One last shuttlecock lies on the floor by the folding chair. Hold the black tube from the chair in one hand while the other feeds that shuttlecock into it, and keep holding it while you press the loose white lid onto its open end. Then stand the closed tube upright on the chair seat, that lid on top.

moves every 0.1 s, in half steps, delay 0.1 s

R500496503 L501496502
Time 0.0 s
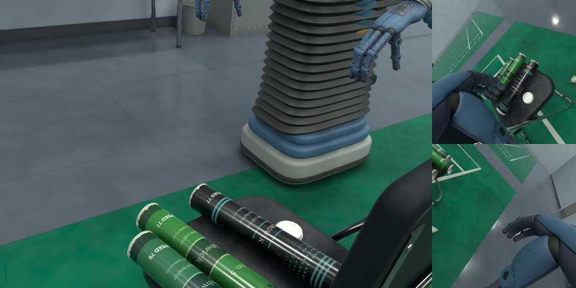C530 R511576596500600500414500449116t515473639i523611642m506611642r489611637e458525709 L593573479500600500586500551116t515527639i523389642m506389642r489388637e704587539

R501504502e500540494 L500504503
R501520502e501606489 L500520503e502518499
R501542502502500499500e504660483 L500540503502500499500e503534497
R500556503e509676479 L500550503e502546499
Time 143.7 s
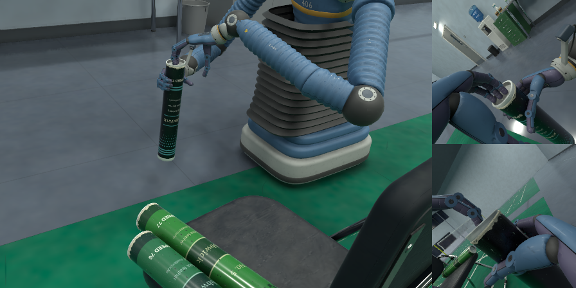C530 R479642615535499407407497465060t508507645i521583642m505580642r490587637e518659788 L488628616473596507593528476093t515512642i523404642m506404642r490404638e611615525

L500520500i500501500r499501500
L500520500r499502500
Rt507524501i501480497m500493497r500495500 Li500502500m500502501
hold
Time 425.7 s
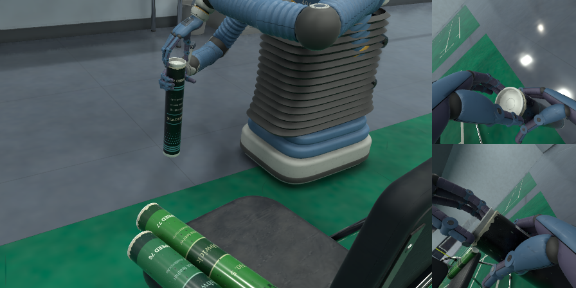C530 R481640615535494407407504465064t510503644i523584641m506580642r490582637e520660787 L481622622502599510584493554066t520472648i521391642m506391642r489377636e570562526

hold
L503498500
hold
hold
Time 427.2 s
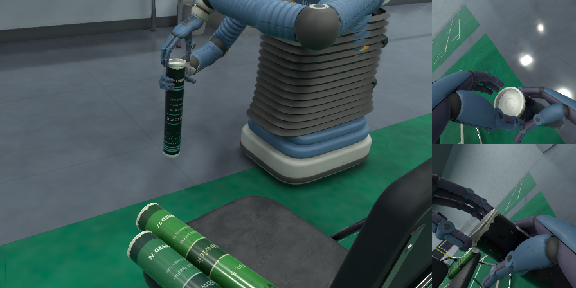C530 R481640615535494407407504465064t510503644i523584641m506580642r490582637e520660787 L481622622502599510584492554082t519478648i524380639m506380642r489377636e570563527

Lm500498500
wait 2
L502492499
L502488499
L501484502500498500500
L501482502498496501500
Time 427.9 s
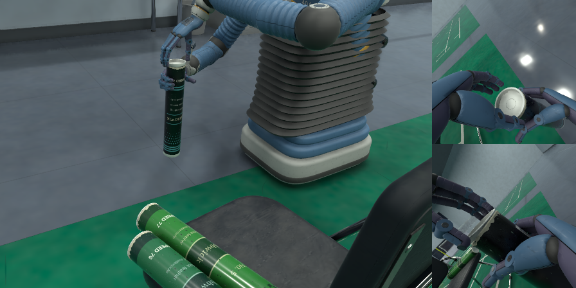C530 R481640615535494407407504465064t510503644i523584641m506580642r490582637e520660787 L481621622502599510584492554083t519478648i524380639m506378642r489377636e570562526

L498484501498494501500
L498486501498492501500
Ri498492500r501498499 L498490504497490500500
L498490504497490500500
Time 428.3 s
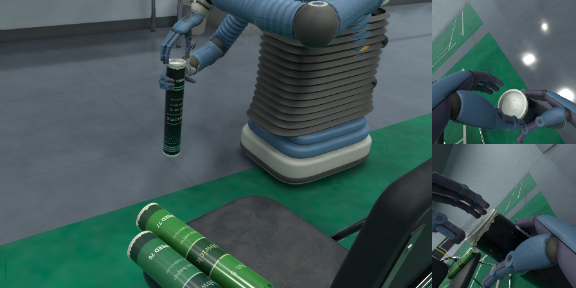C530 R481640615535494407407504465064t510503644i523584641m506580642r490582637e520660787 L481619622501600509581493558083t519478648i524380639m506378642r489377636e568561527

L497492503498490501500
L498492501498490501500
L500494503497492500500
hold
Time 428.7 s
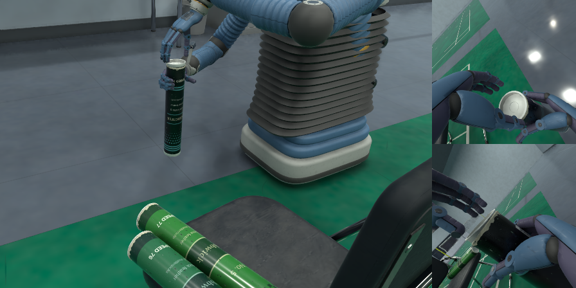C530 R481640615535494407407504465064t510503644i521585642m506580642r491582637e520660787 L480617622500600508577494564083t519478648i524380639m506378642r489377636e565561529

L501496502500498500500
hold
hold
Lt500498500i499506502m500498500r501506502
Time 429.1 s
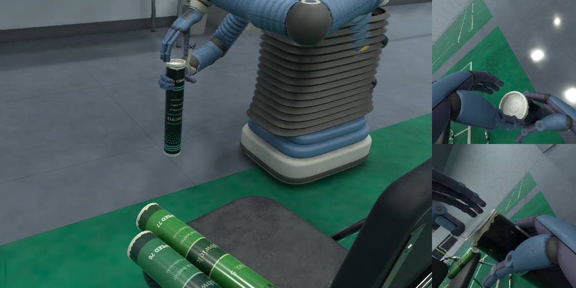C530 R481640615535494407407504465064t510503644i521585642m506580642r491582637e520660787 L480617623501600508575495566083t519478648i524380639m506378642r489377636e564561530

hold
Li499506502m500498500r500506502
Lt500498500i500504501r500504501
Li500503501
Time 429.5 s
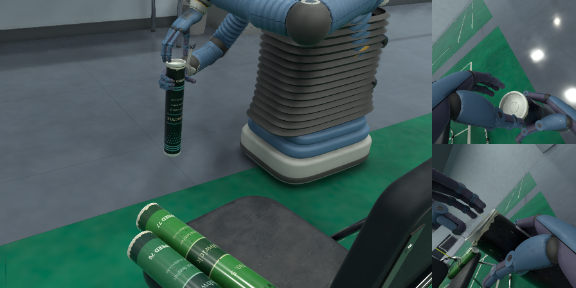C530 R481640615535494407407504465064t510503644i521585642m506580642r491582637e520660787 L480617623501600508575495566079t519476648i523387641m506376642r489384638e564561530

Lr500502500
Lt501498500
Lr500501500
Lt501500500r500502500
Lt500502500
hold
Lr500501500
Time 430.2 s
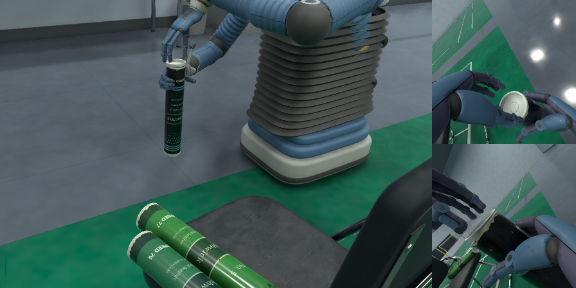C530 R481640615535494407407504465064t510503644i521585642m506580642r491582637e520660787 L480617623501600508575495566076t520474648i523389642m506376642r489388638e564561530

Lt500499500
Lr500501500
Lr500501500
Lt499500500
Lt499501500r500501499
Lt499509500r500502500
Lr500503500
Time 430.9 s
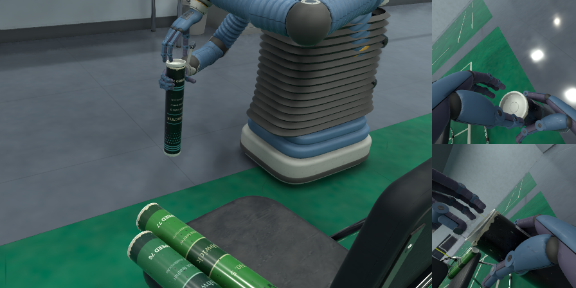C530 R481640615535494407407504465064t510503644i521585642m506580642r491582637e520660787 L480617623501600508575495566077t519475648i523389642m506376642r489390638e564561530

Lr500503500
Lt500501500
Lr500502500
Lr500502500
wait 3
Ri500491499r501499500
hold
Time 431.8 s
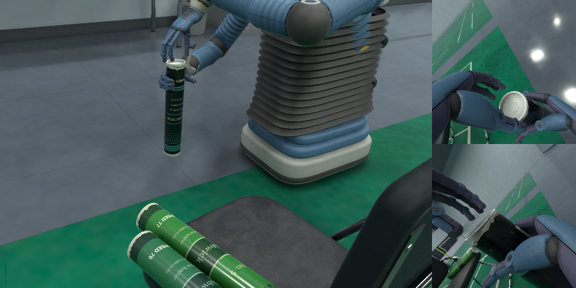C530 R481640615535494407407504465064t510503644i521585642m506580642r491582637e520660787 L480617623501600508575495566084t519482648i523389642m506376642r490395638e564561530

hold
L503500497
L502502496501500502500e506502495
L503506495504500502500
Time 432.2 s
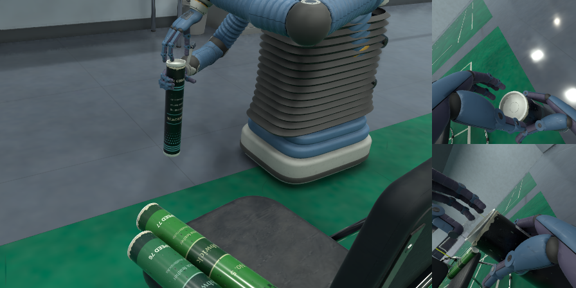C530 R481640615535494407407504465064t510503644i522584641m506580642r491582637e520660787 L480617623501600508575495566084t519482648i523389642m506376642r490395638e565561530

L503506495
L502508496
L500506497501500502500
L502506499
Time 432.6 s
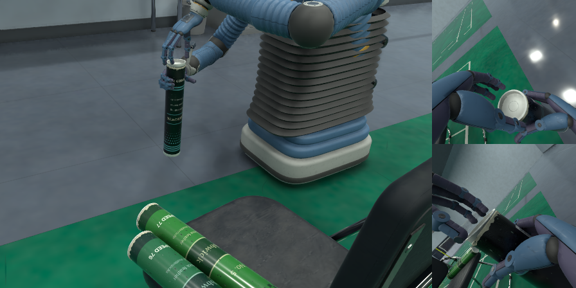C530 R481640615535494407407504465064t510503644i522584641m506580642r491582637e520660787 L480620622500600509575494566084t519482648i523389642m506376642r490395638e566562529

L504506499
L504504502
L504502502
hold
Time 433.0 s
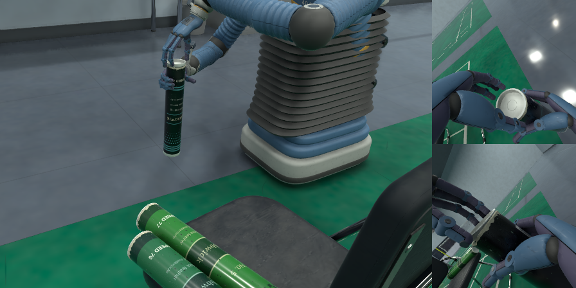C530 R481640615535494407407504465064t510503644i522584641m506580642r491582637e520660787 L480621622499599510575494566084t519482648i523389642m506376642r490395638e567563529

hold
L501496502
hold
hold
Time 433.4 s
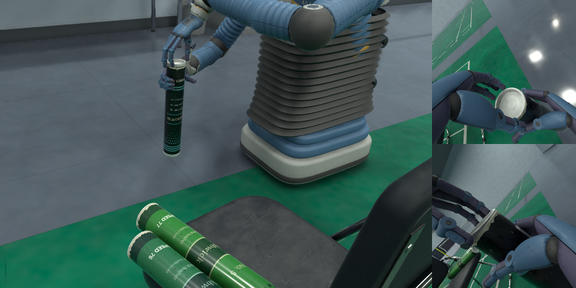C530 R481640615535494407407504465064t510503644i522584641m506580642r491582637e520660787 L480622622499600510575494566084t519482648i523389642m506376642r490395638e567563529

hold
Lt499504500
hold
Lt499504500
Lt500504499
Lt500504499
Lt500501500
Lt500497501
